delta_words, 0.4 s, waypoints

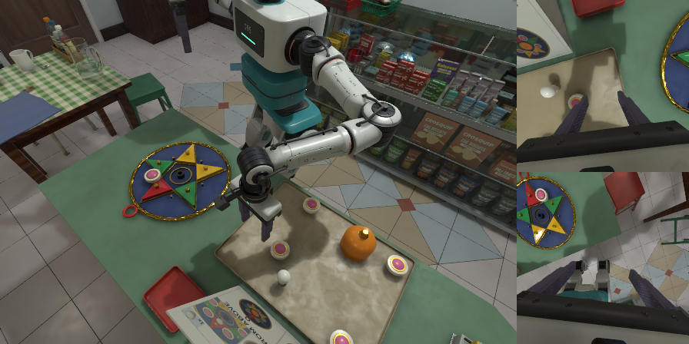R -261 410 947, 0 100 0, -34 0 94, 128. L -4 647 340, 0 100 0, -68 0 73, 70. Base. Camera 731, 0 77 64, 100 -1 0

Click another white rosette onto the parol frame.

R right 0 tipaway 0 L right 65 down 10 near 40 cw 6 B500500500
